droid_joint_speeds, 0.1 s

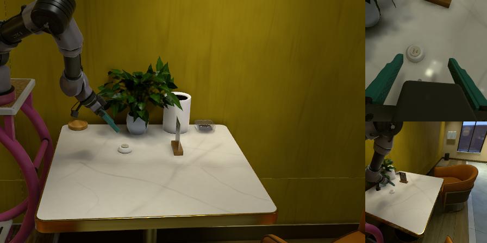R joints 46 60 45 144 29 -55 -45, 682 -73 890, 61 18 -78, 28 -96 0, 80. Camera 724 -1682 1571, 14 92 -38, 99 -12 6

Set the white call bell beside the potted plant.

done
